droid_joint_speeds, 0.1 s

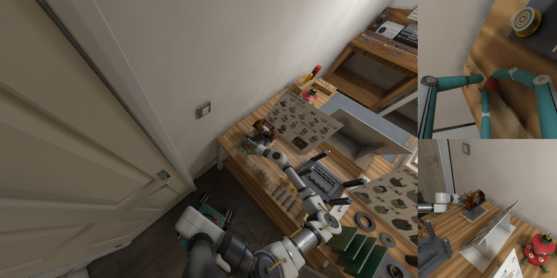R joints 74 40 -92 84 -53 31 -60, 638 73 37, 20 81 -55, -21 -51 -83, 22, tips 0 -14 197, 18 6 198, -18 7 198. Torso joints 288. Base. Camera 109 27 994, 39 26 -88, 54 -84 -1

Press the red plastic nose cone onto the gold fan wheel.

[1.13, -0.23, -0.87, 0.16, -0.87, 0.44, 1.47, 0.95, 0.000, 0.000, 0.000, 0.000, 0.000, 0.000, 0.000, 0.000, 0.000, -0.001, 0.000, 0.000, 0.00]
